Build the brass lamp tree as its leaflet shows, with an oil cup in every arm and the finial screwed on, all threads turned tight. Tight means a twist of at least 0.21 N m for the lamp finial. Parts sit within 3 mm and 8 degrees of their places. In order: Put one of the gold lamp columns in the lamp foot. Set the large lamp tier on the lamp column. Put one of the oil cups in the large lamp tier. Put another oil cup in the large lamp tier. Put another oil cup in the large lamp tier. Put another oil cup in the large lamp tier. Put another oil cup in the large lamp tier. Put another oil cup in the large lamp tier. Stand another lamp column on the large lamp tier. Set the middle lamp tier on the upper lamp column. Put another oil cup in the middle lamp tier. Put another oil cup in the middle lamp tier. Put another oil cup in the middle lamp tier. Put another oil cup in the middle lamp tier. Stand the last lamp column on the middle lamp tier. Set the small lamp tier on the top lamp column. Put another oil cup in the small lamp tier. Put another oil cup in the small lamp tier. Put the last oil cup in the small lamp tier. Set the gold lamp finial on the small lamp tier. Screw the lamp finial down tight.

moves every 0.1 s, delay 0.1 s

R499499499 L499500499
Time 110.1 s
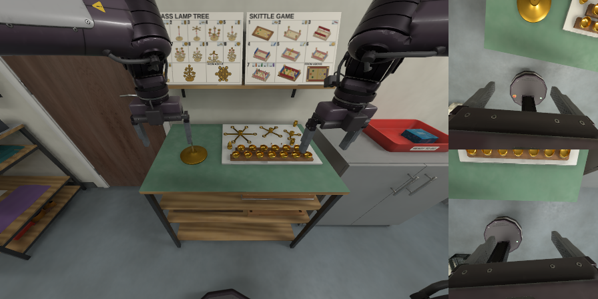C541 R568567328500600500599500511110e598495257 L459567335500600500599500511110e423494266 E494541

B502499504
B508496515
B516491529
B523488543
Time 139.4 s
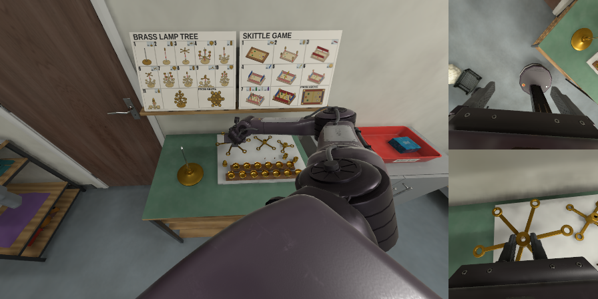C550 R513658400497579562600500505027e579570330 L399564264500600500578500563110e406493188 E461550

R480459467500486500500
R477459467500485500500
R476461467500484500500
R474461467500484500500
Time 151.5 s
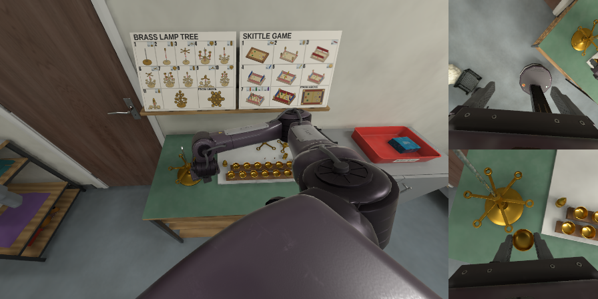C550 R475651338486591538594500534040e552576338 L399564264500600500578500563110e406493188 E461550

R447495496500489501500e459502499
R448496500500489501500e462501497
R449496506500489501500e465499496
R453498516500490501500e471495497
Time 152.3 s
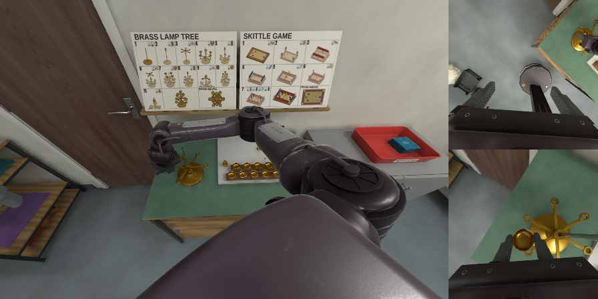C550 R433651348475592531577500563040e524574337 L399564264500600500578500563110e407493188 E461550

R494520519501495501500
R499515508
R502507502
hold
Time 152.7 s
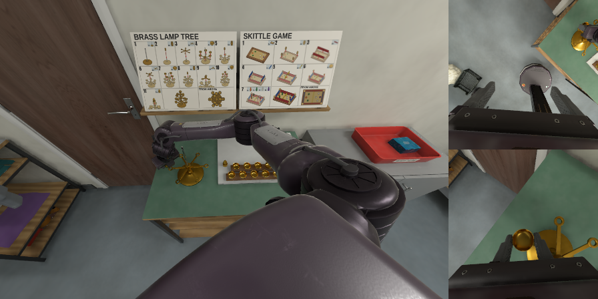C550 R428659358472591529572500569040e521576335 L399564264500600500578500563110e407493188 E461550

hold
R502499500
hold
hold
R503499500
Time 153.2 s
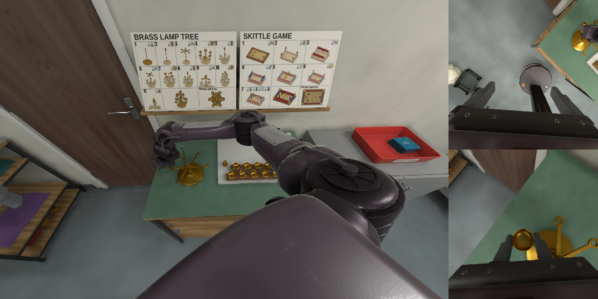C550 R428659358472591530572500569040e521576335 L399564264500600500578500563110e406493188 E461550

hold
hold
hold
R502506499
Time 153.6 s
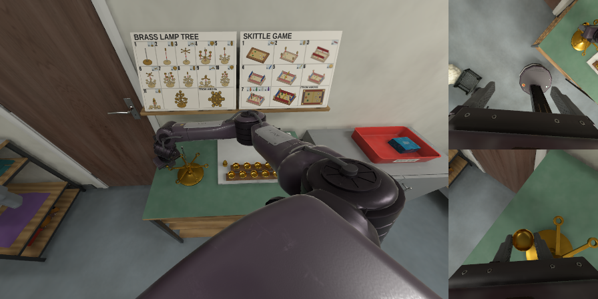C550 R428659358472591530572500569040e522576335 L399564264500600500578500563110e406493188 E461550

R502512499
R501514500500499500500
R501511500
R501506499
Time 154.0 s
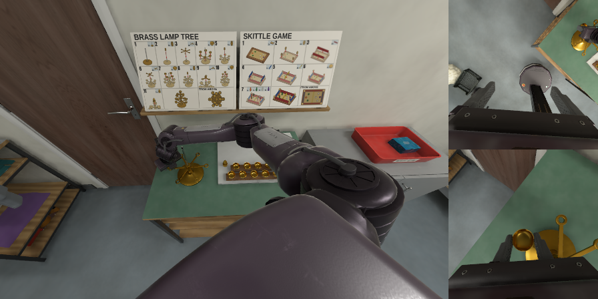C550 R429665358472591529572500570040e521579334 L399564264500600500578500563110e406493188 E461550

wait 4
R501499499500500500512
hold
hold
hold
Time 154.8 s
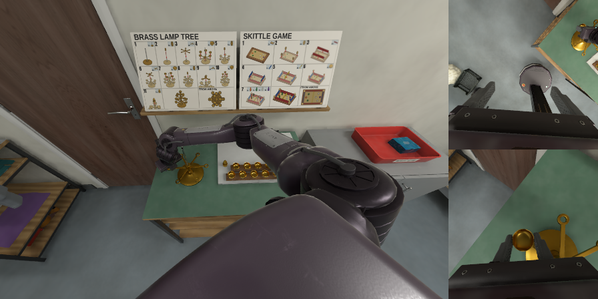C550 R429665358472591529572500570043e521579334 L399564264500600500578500563110e406493188 E461550

hold
hold
R502493500
R502482499
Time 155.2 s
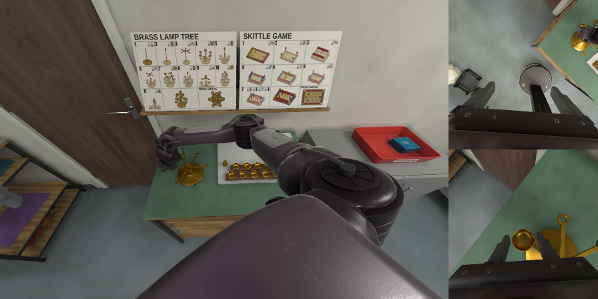C550 R429665358472591529572500570052e521579334 L399564264500600500578500563110e406493188 E461550

R505473491500503500500e501489505
R512470477499506498500
R521475466498508497500
R528485459497509496500
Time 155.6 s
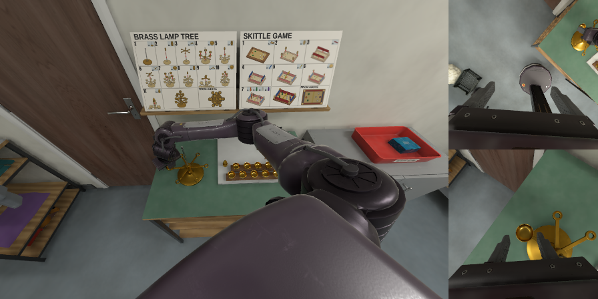C550 R431655353474592530575500567052e523575336 L399564264500600500578500563110e407493188 E461550

R538494462497510494500e506502501
R545497472497511494500e509492505
R552501484496511494500e515481509
R556503495496512493500e522475512
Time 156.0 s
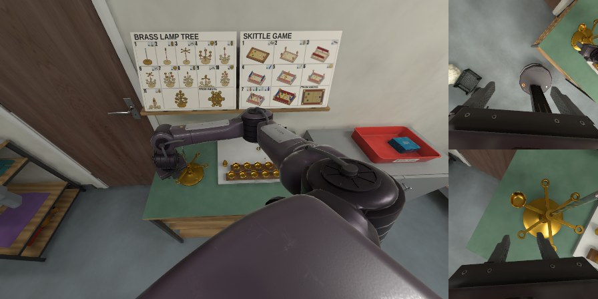C550 R446651338484594529584497555052e527574338 L399564264500600500578500563110e407493188 E461550

R558504502495512494500e524475509
R558505506495512494500e528474508
R557506508495513495500e531474506
R555505509496514496500
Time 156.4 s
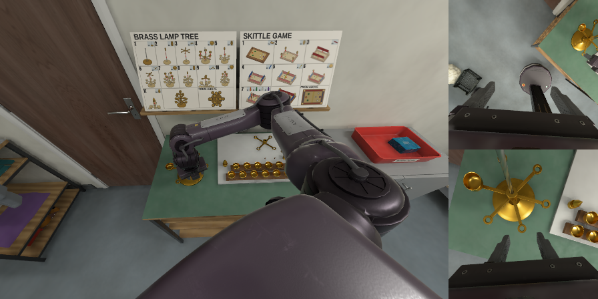C550 R470652338497597525591492540052e539563342 L399564264500600500578500563110e406493188 E461550

R554505510496513497500
R554506511496513498500
R554506512498513499500
R552505512499513500500
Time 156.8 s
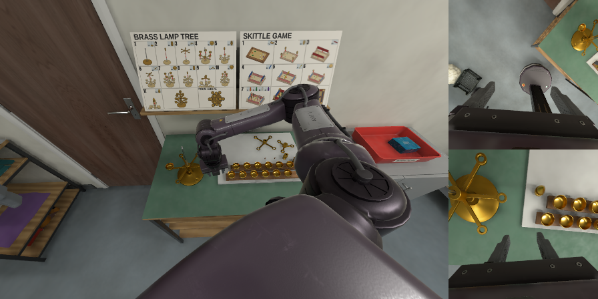C550 R494655343506598518597490520052e557559341 L399564264500600500578500563110e406493188 E461550

R552505512499513501500
R552506512500514502500
R551506513502514502500
R551505514503513501500
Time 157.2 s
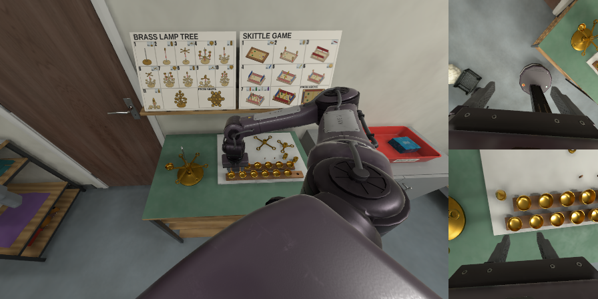C550 R517658349508598516600492500052e578558333 L399564264500600500578500563110e406493188 E461550

R551505514504513501500
R551506514505512502500
R551506514506512501500
R552505515507512500500
